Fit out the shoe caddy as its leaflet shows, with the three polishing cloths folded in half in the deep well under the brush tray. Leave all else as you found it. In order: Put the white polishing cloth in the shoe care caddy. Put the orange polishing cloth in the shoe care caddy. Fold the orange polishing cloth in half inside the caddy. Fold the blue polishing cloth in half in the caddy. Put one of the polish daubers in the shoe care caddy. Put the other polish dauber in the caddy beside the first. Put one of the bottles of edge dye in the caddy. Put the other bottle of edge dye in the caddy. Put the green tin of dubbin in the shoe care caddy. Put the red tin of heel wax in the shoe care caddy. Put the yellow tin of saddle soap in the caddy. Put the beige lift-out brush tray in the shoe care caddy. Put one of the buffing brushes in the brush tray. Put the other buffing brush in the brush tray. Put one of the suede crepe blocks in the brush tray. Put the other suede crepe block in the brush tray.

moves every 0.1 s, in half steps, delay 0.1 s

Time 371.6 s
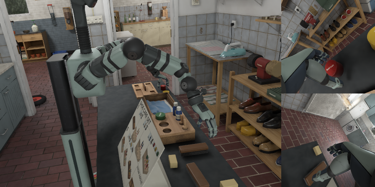C523 R557631455501600500549500413076t513495605i518584605m503584605r489584602e487546478 L530673695500600500407500464072t512503604i518418606m503418606r489418603e454578676

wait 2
Lt500496500i500503500m500503500r500502500
Lt500494500i500504500m500504500r500504500
Li500504500m500504500
Lt500495500i500504500m500504500r500504500
Lt500495500i500504500m500505500r500504500
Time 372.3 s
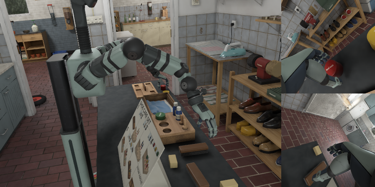C523 R557631455501600500549500413076t513495605i518584605m503584605r489584602e487546478 L530673695500600500407500464064t513498604i518422606m503422606r489421603e454578676

Lt500495500i500504500r500504500
Lt500495500i500504500m500505500r500504500
Lt500495500i500504500m500505500r500504500
Lt500495500i500504500m500505500r500504500
